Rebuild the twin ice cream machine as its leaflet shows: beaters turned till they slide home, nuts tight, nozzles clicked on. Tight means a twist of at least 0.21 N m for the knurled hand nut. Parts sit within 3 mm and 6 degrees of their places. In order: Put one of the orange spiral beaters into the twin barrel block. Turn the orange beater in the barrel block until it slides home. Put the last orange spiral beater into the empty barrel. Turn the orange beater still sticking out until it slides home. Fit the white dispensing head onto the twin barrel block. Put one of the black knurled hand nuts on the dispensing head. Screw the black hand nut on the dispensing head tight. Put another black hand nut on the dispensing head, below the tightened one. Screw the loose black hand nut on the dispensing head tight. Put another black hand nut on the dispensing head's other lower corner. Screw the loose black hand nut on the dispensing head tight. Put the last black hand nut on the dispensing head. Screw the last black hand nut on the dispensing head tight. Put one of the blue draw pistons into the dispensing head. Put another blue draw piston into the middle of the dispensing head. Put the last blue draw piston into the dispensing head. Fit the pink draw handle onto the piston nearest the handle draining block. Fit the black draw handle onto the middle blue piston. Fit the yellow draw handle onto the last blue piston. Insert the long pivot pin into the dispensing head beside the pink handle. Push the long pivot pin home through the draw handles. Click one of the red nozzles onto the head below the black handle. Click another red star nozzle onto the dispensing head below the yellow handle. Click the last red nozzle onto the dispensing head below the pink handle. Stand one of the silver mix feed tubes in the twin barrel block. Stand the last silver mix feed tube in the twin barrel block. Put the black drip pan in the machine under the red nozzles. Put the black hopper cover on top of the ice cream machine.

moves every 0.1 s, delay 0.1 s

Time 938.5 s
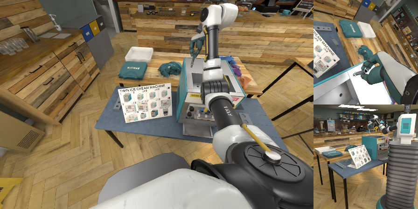C552 R556576409504600500457502590006t516535624i524556625m506555625r490543556l478542551e559577327 E480552

Rm499492496
Rt499511497
hold
Rt499512497
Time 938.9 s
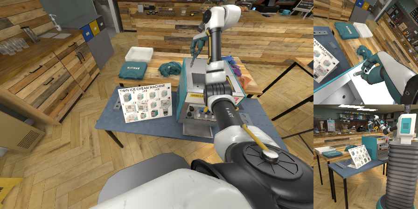C552 R556576409500600500461500592006t516535624i524556625m506555625r490543556l478542551e560578326 E480552

Rt499512496
Ri499496498
Rt499512496m500491495
hold
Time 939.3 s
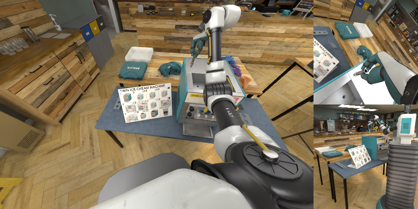C552 R556576409500600500461500592005t515535624i524556625m506555625r490543556l478542551e560578326 E480552

Rt499513496
hold
hold
hold
B498498499
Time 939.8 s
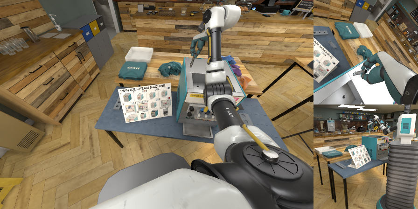C552 R556576409500600500461500592005t515535624i524556625m507555625r490543556l478542551e560578326 E480552

B492493494
B483487488
B476481484
B472478482
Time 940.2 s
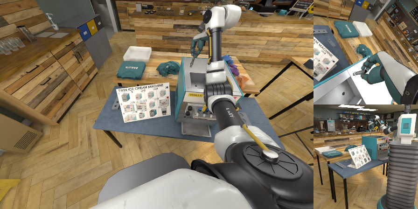C552 R557577408501600500461500592005t515535624i524556625m507555625r490543556l478542551e566578323 E480552

B473478481
B477481484
B483486488
B491494494
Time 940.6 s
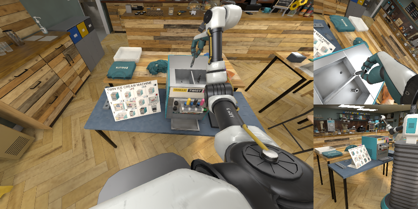C552 R555576409500600501461499592005t515535624i524556625m507555625r490543556l478542551e559578327 E480552

hold
hold
hold
hold
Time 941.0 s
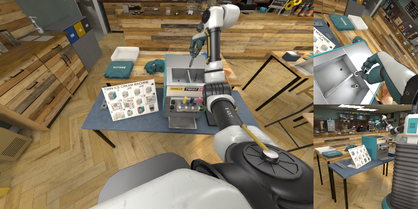C552 R555576408501600500461500592005t515535624i524556625m507555625r490543556l478542551e560578326 E480552

Ri499496499m499490495
hold
hold
hold
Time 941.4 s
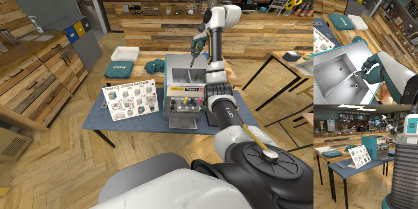C552 R556576408500600500461500592005t515535624i524556625m506555625r490543556l478542551e560578326 E480552

hold
hold
hold
hold
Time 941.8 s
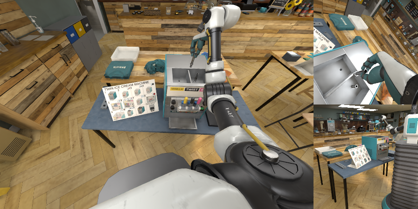C552 R556576409501600500461500592005t515535624i524556625m506555625r490543556l478542551e560578326 E480552

hold
hold
hold
hold
hold
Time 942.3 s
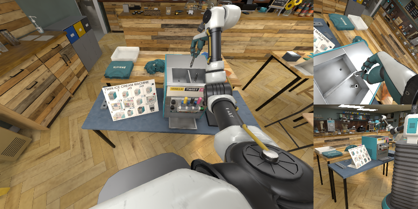C552 R556576409500600500461500592005t515535624i524556625m506555625r490543556l478542551e560578326 E480552

hold
R496500497502497500500
R493503495504493499500
R488507493506488499500
R485509493507484498500
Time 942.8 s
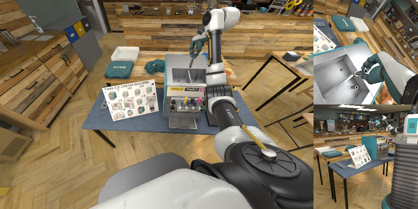C552 R554578408501600505453496588005t515535624i524556625m506555625r490543556l478542551e562581324 E480552

R484511492508482498500
R484511492508482498500
R484511492508483499500
R484512492508482499500
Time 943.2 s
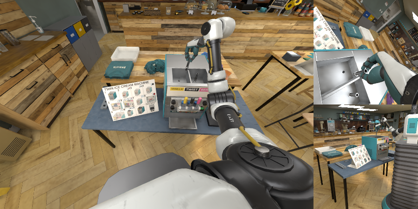C552 R547583406502599516433489573005t515535624i524556625m506555625r490543556l478542551e566587320 E480552

R485514492508483499500
R486516492509484499500
R489518493508488499500
R492520494507491500500
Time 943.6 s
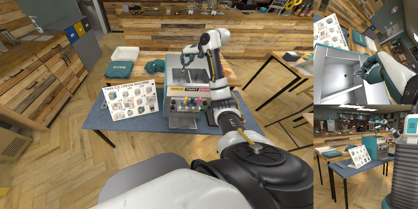C552 R542590404499596528419483556005t515535624i524556625m506555625r490543556l478542551e571592314 E480552

R496520495505495501500
R498520496505498501500
R500520496504500501500
R500519496504500501500
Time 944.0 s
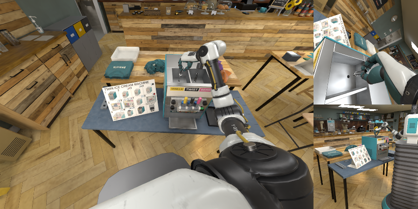C552 R541599403497594534416479551005t515535624i524556625m506555625r490543556l478542551e576597308 E480552

R500515496503500501500
R499510497503500500500
R499505498
hold
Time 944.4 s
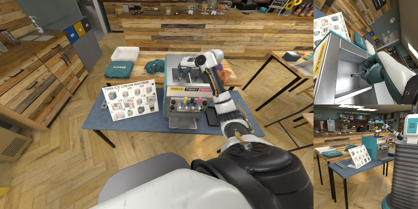C552 R541604402496593537417476550005t515535624i524556625m506555625r490543556l478542551e578599304 E480552

hold
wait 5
R499499499
R499500499
R499501498
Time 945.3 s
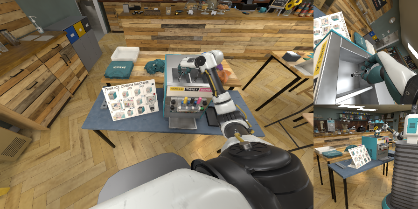C552 R541605402496593537417476550005t515535624i524556625m506555625r490543556l478542551e578600304 E480552

R499501498501500500500
R500501498
R500501498i500497499m499489494
hold
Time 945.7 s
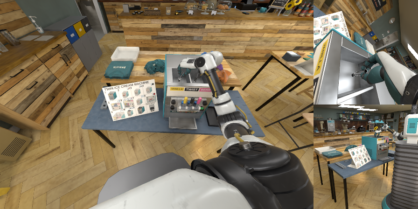C552 R541606402496592538417476550005t515535624i524556625m506555625r490543556l478542551e579600303 E480552

R499500498
R499500498
hold
hold
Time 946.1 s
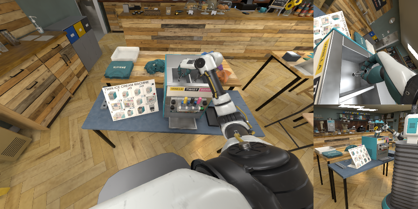C552 R541607402496592538417476550005t516535624i524556625m506555625r490543556l478542551e579600303 E480552

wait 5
R499497500499500499500
R498497501497500499500
R498497503495500499500
R498497504493500499500
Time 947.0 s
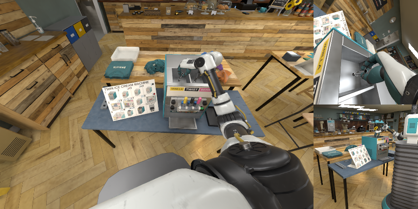C552 R541607403497593535416478550005t516535624i524556625m506555625r490543556l478542551e576600305 E480552

R498497505493500498500
R498497505493500498500
R498497505492500498500
R498497504492500498500
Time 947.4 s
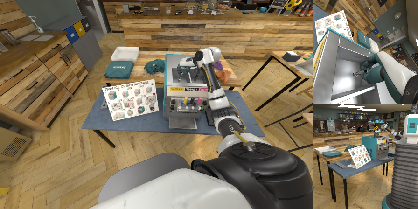C552 R541606405499597526416485552005t516535624i524556625m506555625r490543556l478542551e569598312 E480552

R498497505492500498500
R498498505493500498500
R498498505493501498500
R497498504493500498500
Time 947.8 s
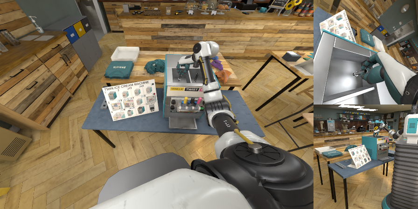C552 R541606407501599515416493553005t516535624i524556625m506555625r490543556l478542551e562593318 E480552

R498497504494500499500
R498497502495500499500
hold
R499498499
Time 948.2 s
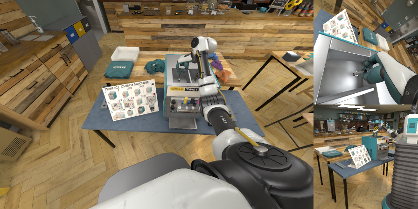C552 R540606408503600507416498554005t516535624i524556625m506555625r490543556l478542551e557589321 E480552

hold
Rt500513495
hold
hold
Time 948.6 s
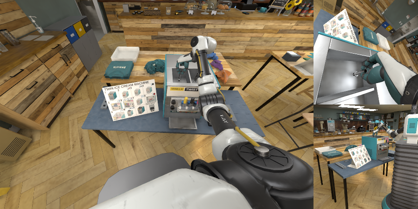C552 R540606408503600507416499554005t516535624i524556625m506555625r490543556l478542551e557589321 E480552

hold
hold
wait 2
R499499498
R499500499
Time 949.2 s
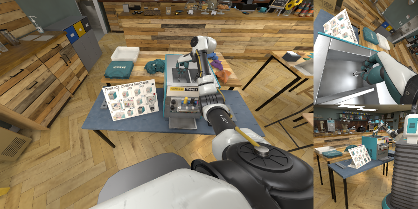C552 R540606408503600507416499554005t516535624i524556625m506554625r490543556l478542551e557590321 E480552

R499500499499500500500
R499501499
R499501499
R499502499
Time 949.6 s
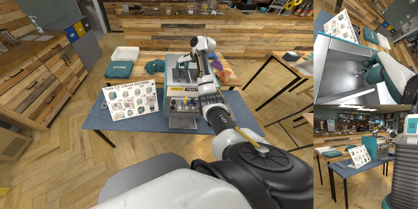C552 R540608408503600506416499554005t516535624i524556625m506554625r490543556l478542551e557589322 E480552

R499501499500500499500
R499501498
R499501498
R500501498
